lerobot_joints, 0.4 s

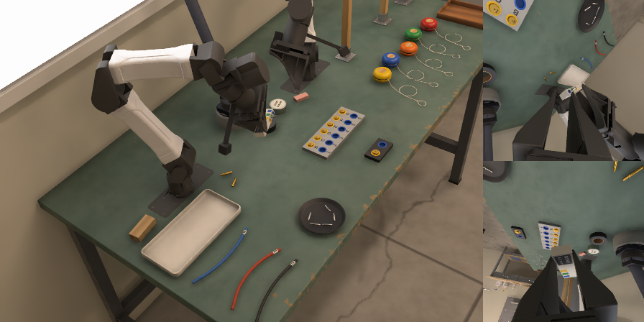R joints 33 -30 117 68 65 -72, 224 -150 176, 8 56 -82, -92 -27 -27, 26. L joints 58 -17 108 50 74 -88, 237 2 219, 8 -67 -74, 43 -65 63, 22. Camera 903 -955 1081, -49 53 -69, 78 61 -9
{"right_j1.pos": 33.3, "right_j2.pos": -29.8, "right_j3.pos": 117.2, "right_j4.pos": 68.2, "right_j5.pos": 64.6, "right_j6.pos": -71.7, "right_grip.pos": 34, "left_j1.pos": 58.2, "left_j2.pos": -17.0, "left_j3.pos": 108.0, "left_j4.pos": 49.6, "left_j5.pos": 73.5, "left_j6.pos": -88.3, "left_grip.pos": 29}

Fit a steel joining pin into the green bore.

{"right_j1.pos": 26.8, "right_j2.pos": -37.9, "right_j3.pos": 123.5, "right_j4.pos": 68.1, "right_j5.pos": 66.7, "right_j6.pos": -62.2, "right_grip.pos": 21, "left_j1.pos": 56.5, "left_j2.pos": -17.0, "left_j3.pos": 104.2, "left_j4.pos": 56.7, "left_j5.pos": 75.5, "left_j6.pos": -75.5, "left_grip.pos": 29}
